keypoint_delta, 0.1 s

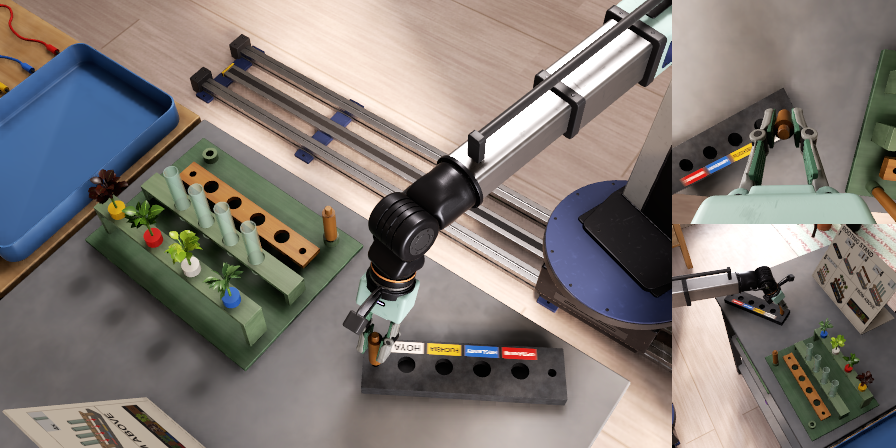R 1 1073 504, -19 93 -31, -86 0 51, 20. Base. Camera 1164, -4 83 56, 100 5 0

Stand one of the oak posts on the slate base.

R500512500483500510517500490
